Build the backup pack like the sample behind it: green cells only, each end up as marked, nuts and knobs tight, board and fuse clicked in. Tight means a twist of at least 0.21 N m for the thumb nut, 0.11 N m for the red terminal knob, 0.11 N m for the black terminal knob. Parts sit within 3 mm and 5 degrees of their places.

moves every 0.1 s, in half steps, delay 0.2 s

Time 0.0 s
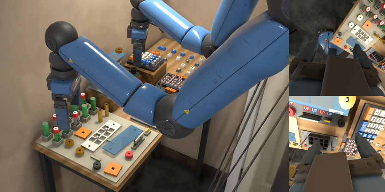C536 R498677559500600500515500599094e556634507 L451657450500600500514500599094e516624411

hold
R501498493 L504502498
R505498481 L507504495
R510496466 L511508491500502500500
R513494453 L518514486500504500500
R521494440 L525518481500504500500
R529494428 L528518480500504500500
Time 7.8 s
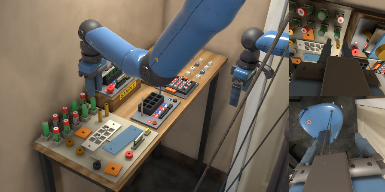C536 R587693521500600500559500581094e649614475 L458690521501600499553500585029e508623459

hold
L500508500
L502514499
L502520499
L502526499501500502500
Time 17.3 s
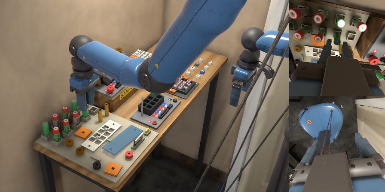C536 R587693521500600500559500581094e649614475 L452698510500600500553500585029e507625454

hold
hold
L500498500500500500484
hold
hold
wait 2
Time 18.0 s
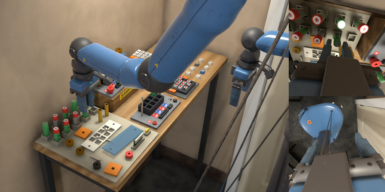C536 R587693521500600500559500581094e649614475 L452699510500600500553500585029e507625454

hold
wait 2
L500488500
L502474499
L507456501500504500500
L520444503500508500500
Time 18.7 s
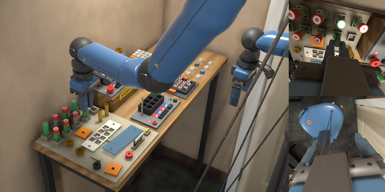C536 R587693521500600500559500581094e649614475 L452697510500600500553500585017e508626454

L548446507500516500500
L575454510500524500500
L588466512498530501500
L591476515499532498500
L589482519499534498500
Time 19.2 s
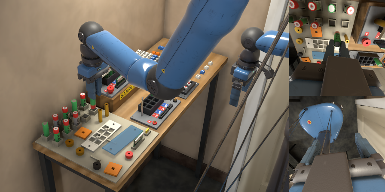C536 R587693521500600500559500581094e649614475 L465684512499600501565500576017e517630450

L584484521500534500500
L581484525500534500500
L581484530499534498500
L582482539501534497500
L580482544502532499500
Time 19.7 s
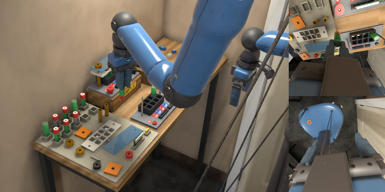C536 R587693521500600500559500581094e649614475 L486680517499600500584501554017e524632447

L582484550500530500500
L580490551500526500500
L569504544502518499500
L552516535501508497500
L532522521
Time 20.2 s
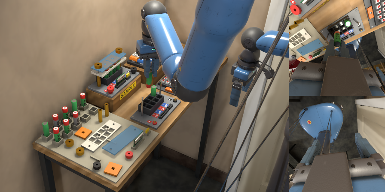C536 R587693521500600500559500581094e649614475 L511676531499600500597501525017e530630455

L514522508
L504514502
hold
hold
hold
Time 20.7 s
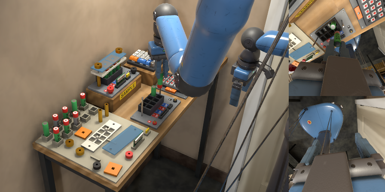C536 R587693521500600500559500581094e649614475 L517680535500600500597499523017e531630457

L499508498
L500520500
L500534500
L500542500
L500540500
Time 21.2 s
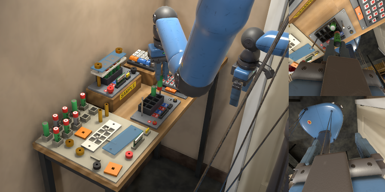C536 R587693521500600500559500581094e649614475 L517685535501600500597499523017e531630456

L500534500
L500534500
L500534500
L500528500
L500522500502502499500
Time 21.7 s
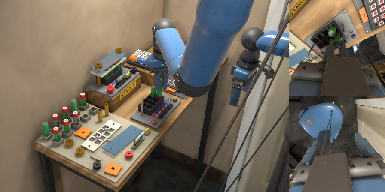C536 R587693521500600500559500581094e649614475 L517696535501600500597499523017e531630457

L500512500
L500502500500500500500
hold
hold
L500500500500500500510
L500500500500500500506
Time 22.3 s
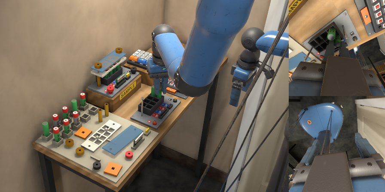C536 R587693521500600500559500581094e649614475 L517698535501600501597499523017e531630457

hold
hold
L500500500
hold
L500492500
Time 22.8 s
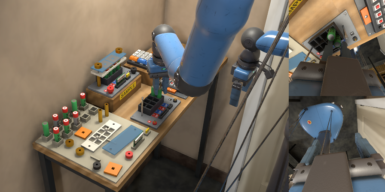C536 R587693521500600500559500581094e649614475 L517698535501600501597499523023e531630457

L500480500
L490464494500496500506
L471450482500488500500
L448452470500480500500
L424466456500472500500
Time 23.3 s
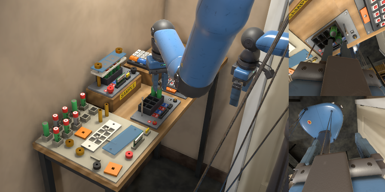C536 R587693521500600500559500581094e649614475 L514691533501600501596499527029e531630455

L410480450497468499500
L407490454498464501500
L406494464498462501500
L407494475498462501500
L404492488498464501500
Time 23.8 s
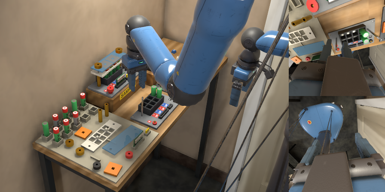C536 R587693521500600500559500581094e649614475 L493686522501600501585499552029e526632450

L400492502501464502500
L397494513501464502500
L396496523498468501500
L403502528498474501500
L416516527501482502500
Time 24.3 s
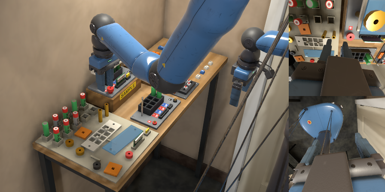C536 R587693521500600500559500581094e649614475 L462684523501600500560500580029e510624459

L440524520501492502500
L469526511
L490520503
L500510500
hold
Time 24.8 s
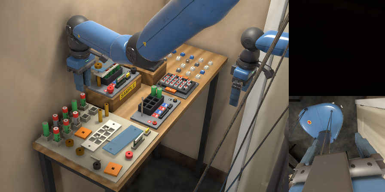C536 R587693521500600500559500581094e649614475 L448689527500600500553500585029e500615467

hold
L498500501
L500502500
L502508499
L503518498
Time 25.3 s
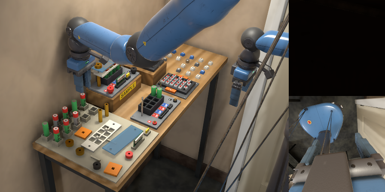C536 R587693521500600500559500581094e649614475 L448690527500600500553500585029e500615467

L503524498
L502526499
L500526500
L500522500
L500518500
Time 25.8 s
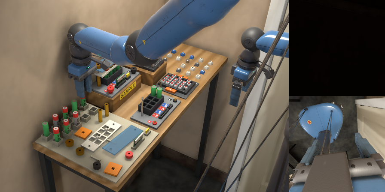C536 R587693521500600500559500581094e649614475 L449697527500600500553500585029e498614469

L502512499
hold
hold
L500500500500500500484
hold
hold
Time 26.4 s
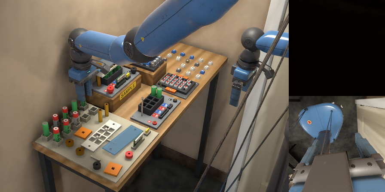C536 R587693521500600500559500581094e649614475 L449699527500600500553500585029e498613470

hold
hold
hold
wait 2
L500486500
L500472500
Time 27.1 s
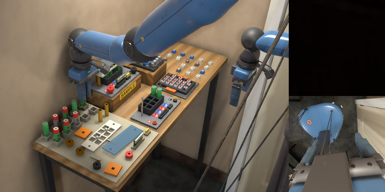C536 R587693521500600500559500581094e649614475 L449700527500600500553500585017e498613470

L504452500500504500500
L511432496500510500500
L538430485500518500500
L563440478500526500500
L583462471500532500500
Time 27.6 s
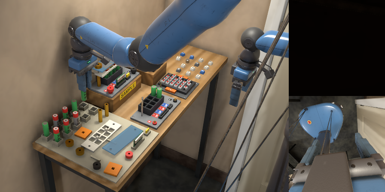C536 R587693521500600500559500581094e649614475 L452685525500600501559500581017e504620464

L591482469499534498500
L596496478497536499500
L594500490498536501500
L594502507500536500500
L593502518499536498500
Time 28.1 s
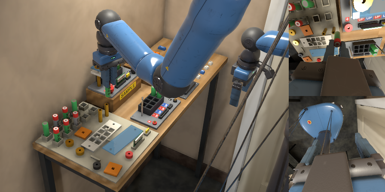C536 R587693521500600500559500581094e649614475 L477680519499600500582501557017e520630452

L590500534499534498500
L588500542502532499500
L580500544502528499500
L567500540500520500500
L546500532500512500500
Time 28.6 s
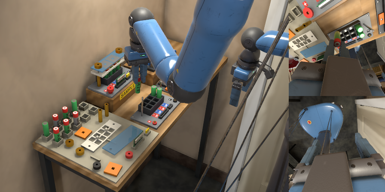C536 R587693521500600500559500581094e649614475 L501680528499600501596501529017e527631453

L527500519502506499500
L512498509
L504498502499502498500
hold
L499500498500500500500
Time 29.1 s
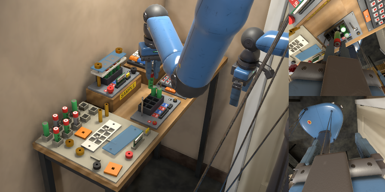C536 R587693521500600500559500581094e649614475 L509680533500600501597500523017e529630456

hold
L502508499
L502520499
L501534497
L501542497
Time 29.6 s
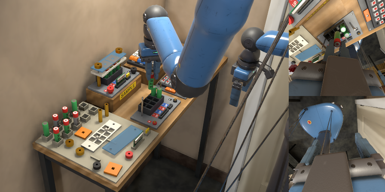C536 R587693521500600500559500581094e649614475 L509683533500600500597500523017e529630456

L499542498
L500536500
L500532500
L500532500
L500530500
